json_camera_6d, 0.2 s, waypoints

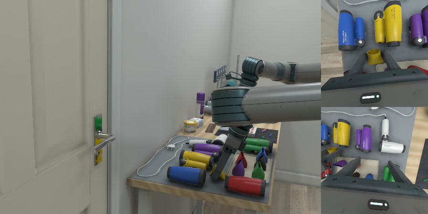R 312 82 1533, -24 95 21, 39 -11 92, 106. L 204 242 1335, -37 87 31, 29 -21 93, 64. Camera 549, 4 -97 -23
{"right": {"position": [0.312, 0.082, 1.533], "rotation": [-0.890, -0.302, 0.342, 0.388, -0.109, 0.915], "gripper": 0.106}, "left": {"position": [0.204, 0.242, 1.335], "rotation": [-0.881, -0.440, 0.176, 0.291, -0.207, 0.934], "gripper": 0.064}}

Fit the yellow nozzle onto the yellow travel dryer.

{"right": {"position": [0.313, 0.081, 1.533], "rotation": [-0.890, -0.303, 0.341, 0.388, -0.109, 0.915], "gripper": 0.106}, "left": {"position": [0.205, 0.240, 1.335], "rotation": [-0.881, -0.438, 0.180, 0.294, -0.208, 0.933], "gripper": 0.064}}
